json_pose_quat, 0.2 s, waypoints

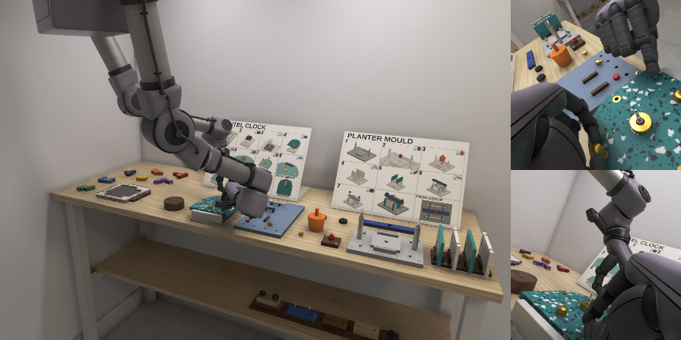R 359 6 64, 0 65 -76, 43 69 59, 0, tips 14 41 124, 21 51 126, 5 44 68, -12 41 61, -27 39 55. L 439 108 52, -16 -1 -99, -39 92 5, 3, tips 16 -32 109, 22 -57 109, 5 -44 66, -12 -41 59, -28 -39 53. Base. Camera -205 -932 511, 57 77 -28, 81 -59 2
{"right": {"position": [0.359, 0.006, 0.064], "rotation": [0.074, -0.205, -0.916, -0.338], "gripper": 0.000, "thumb": [0.014, 0.041, 0.124], "index": [0.021, 0.051, 0.126], "middle": [0.005, 0.044, 0.068], "ring": [-0.012, 0.041, 0.061], "little": [-0.027, 0.039, 0.055]}, "left": {"position": [0.439, 0.108, 0.052], "rotation": [0.078, 0.199, -0.977, -0.011], "gripper": 0.003, "thumb": [0.016, -0.032, 0.109], "index": [0.022, -0.057, 0.109], "middle": [0.005, -0.044, 0.066], "ring": [-0.012, -0.041, 0.059], "little": [-0.028, -0.039, 0.053]}, "base": [0.000, 0.000, 0.000]}

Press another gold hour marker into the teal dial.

{"right": {"position": [0.358, 0.004, 0.057], "thumb": [0.016, 0.046, 0.123], "index": [0.021, 0.046, 0.124], "ring": [-0.011, 0.041, 0.061]}, "left": {"position": [0.438, 0.107, 0.045], "gripper": 0.000, "thumb": [0.017, -0.037, 0.107], "index": [0.022, -0.053, 0.107], "middle": [0.005, -0.044, 0.064], "ring": [-0.012, -0.043, 0.057], "little": [-0.028, -0.039, 0.052]}}
